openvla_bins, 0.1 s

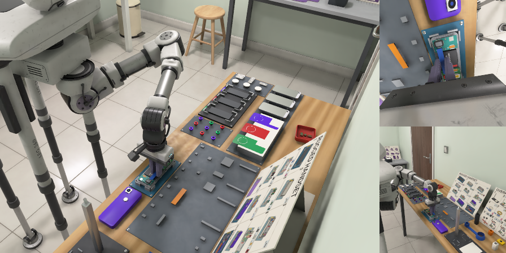R -111 149 1098, -3 76 65, -86 -36 37, 11. Base. Camera 870, 3 -76 -65

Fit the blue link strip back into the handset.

128 128 128 128 128 128 48 128 128 128
